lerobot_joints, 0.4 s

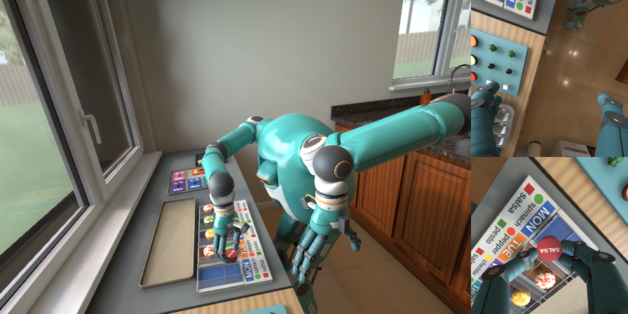R joints 115 -5 -68 53 82 -91 48, 417 241 83, 0 2 -100, 83 55 1, 32, tips 0 -26 145, 12 25 147, -12 22 146. L joints 90 143 -73 130 -66 78 -168, 252 483 191, -1 2 -100, -100 -5 1, 126, tips 0 83 141, 12 -82 142, -12 -82 142. Torso joints 410. Base. Camera 558 800 604, -30 -89 -34, -93 35 -9
{"right_j1.pos": 114.9, "right_j2.pos": -5.4, "right_j3.pos": -68.4, "right_j4.pos": 53.4, "right_j5.pos": 81.7, "right_j6.pos": -91.2, "right_j7.pos": 48.2, "right_grip.pos": 25, "right_thumb_x.pos": 0.0, "right_thumb_y.pos": -25.6, "right_thumb_z.pos": 145.4, "right_index_x.pos": 11.5, "right_index_y.pos": 25.1, "right_index_z.pos": 146.8, "right_middle_x.pos": -11.5, "right_middle_y.pos": 21.6, "right_middle_z.pos": 146.2, "left_j1.pos": 90.0, "left_j2.pos": 142.9, "left_j3.pos": -73.1, "left_j4.pos": 130.3, "left_j5.pos": -66.3, "left_j6.pos": 78.4, "left_j7.pos": -167.6, "left_grip.pos": 100, "left_thumb_x.pos": 0.0, "left_thumb_y.pos": 82.9, "left_thumb_z.pos": 140.8, "left_index_x.pos": 11.5, "left_index_y.pos": -82.4, "left_index_z.pos": 141.6, "left_middle_x.pos": -11.5, "left_middle_y.pos": -82.3, "left_middle_z.pos": 141.8, "t1.pos": 410.2, "forward.pos": 0.0, "left.pos": 0.0, "turn_left.pos": 0.0}

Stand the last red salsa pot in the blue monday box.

{"right_j1.pos": 114.9, "right_j2.pos": -7.0, "right_j3.pos": -68.3, "right_j4.pos": 50.4, "right_j5.pos": 81.3, "right_j6.pos": -90.2, "right_j7.pos": 46.8, "right_grip.pos": 14, "right_thumb_x.pos": 0.0, "right_thumb_y.pos": -21.7, "right_thumb_z.pos": 144.5, "right_index_x.pos": 11.5, "right_index_y.pos": 20.3, "right_index_z.pos": 145.8, "right_middle_x.pos": -11.5, "right_middle_y.pos": 20.0, "right_middle_z.pos": 146.0, "left_j1.pos": 90.1, "left_j2.pos": 143.0, "left_j3.pos": -73.1, "left_j4.pos": 130.3, "left_j5.pos": -66.2, "left_j6.pos": 78.3, "left_j7.pos": -167.6, "left_grip.pos": 100, "left_thumb_x.pos": 0.0, "left_thumb_y.pos": 83.4, "left_thumb_z.pos": 141.3, "left_index_x.pos": 11.5, "left_index_y.pos": -83.0, "left_index_z.pos": 141.4, "left_middle_x.pos": -11.5, "left_middle_y.pos": -83.0, "left_middle_z.pos": 141.5, "t1.pos": 410.2, "forward.pos": 0.0, "left.pos": -0.1, "turn_left.pos": 0.0}
